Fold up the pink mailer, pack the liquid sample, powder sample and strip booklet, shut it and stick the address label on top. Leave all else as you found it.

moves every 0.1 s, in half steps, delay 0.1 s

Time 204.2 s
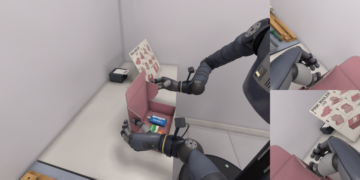C534 R520593397404514474474500596010t515535624i521559626m504560625r487560622l473562609e617588449 L491593335457514589590500543010t515465624i521441625m504440625r487440622l472438609e553576227

hold
R500500500500496500500t500491501i500506500m500505500r500505500l500506500 L498500500500504500500t501508500i500494500m500495500r500494500l500494500
R496500501500482500500t500481500i500514500m500513500r501512500l500510500 L494500501500518500500t501518500i500486500m500487500r501488499l500487500
R494500501500470500500t501470499i500517500m500521500r501518500l498520500 L487500502502532500500t501530499i500481500m500481500r501483500l499483501
R491500504500466500500t501469498i500518500m500517500l500515500 L485498503502538500500t501531498i500482500l500483500
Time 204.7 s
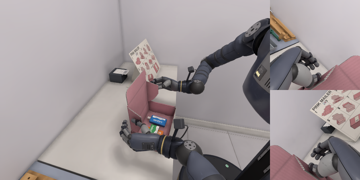C534 R519593397407514466466500594027t515526624i521568626m504568625r488569622l473570609e619584453 L490593335465514593594500535027t515473624i521431625m504431625r488432622l472429609e553572225

R487500506500464500500t501472498m500511500r500511500 L487498506500538500500t501527498m500489500r500488500
R482498507500462500500t500481498l501505500 L486498510500538500500t503519498
R482498507500464500500l500504500 L485498514500538500500t504510499i500499500
R484500507500468500500t502496500 L487500514500534500500t502504500l500499500
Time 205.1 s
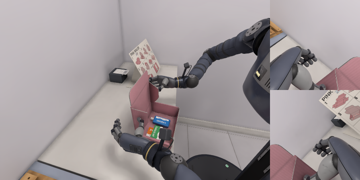C534 R516593397420514442441500581071t516497622i521583626m504583625r488582622l473584609e623573461 L488593336493513599600500507069t516502622i521417625m504418625r488418622l472415609e553572224

R485500505500472500500t501503500 L487502514498528500500t500501501
R484498501500472500500t500507501 L488506508496526499500t499494501
R485498495500468500500t499509501 L492504509498530500500t498492501e522570561
R483500493500464500500t499508501 L496502513500534500500t498489500
